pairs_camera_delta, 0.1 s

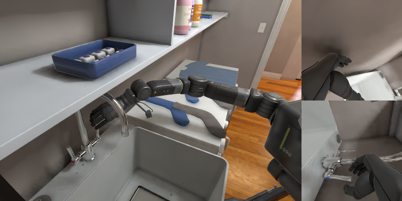R -211 98 721, -68 51 52, -44 28 -85, 38, tips 15 20 124, 21 73 125, 4 74 125, -13 74 122, -27 76 109. L 180 378 242, -73 -13 68, 62 -53 57, 96, tips 15 12 123, 21 -106 124, 4 -106 125, -13 -107 122, -28 -104 102. Camera 1465, 3 -85 -52

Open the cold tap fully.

R: position x=-13 y=+11 z=+10 rotation rx=+0.2 ry=+0.3 rz=+0.2 grip=-1 thumb thumb_x=+0 thumb_y=+0 thumb_z=+0 index index_x=+0 index_y=+0 index_z=+0 middle middle_x=+0 middle_y=+0 middle_z=+0 ring ring_x=+0 ring_y=+0 ring_z=+0 little little_x=+0 little_y=+0 little_z=+0 | L: position x=+0 y=+0 z=+0
